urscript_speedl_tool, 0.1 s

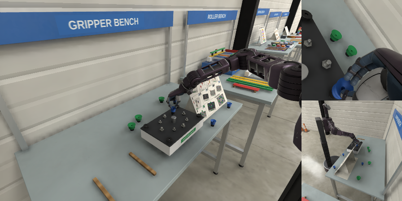R 120 471 803, 0 100 0, -95 0 32, 13, tips 12 27 104, 20 53 104, 5 53 104, -8 34 56, -18 33 50. Base. Camera 635, -1 47 88, 100 3 0

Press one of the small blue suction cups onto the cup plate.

speedl(in_tool([-0.029, -0.044, -0.094, 0.00, 0.02, 0.31]), a=5)
rq_move(30)
set_thumb([0.003, -0.024, -0.007])
set_index([-0.006, 0.026, -0.004])
set_middle([-0.003, 0.050, -0.010])
set_ring([0.000, 0.000, 0.000])
set_little([0.000, 0.000, 0.000])
set_base([0.000, 0.000, 0.00])
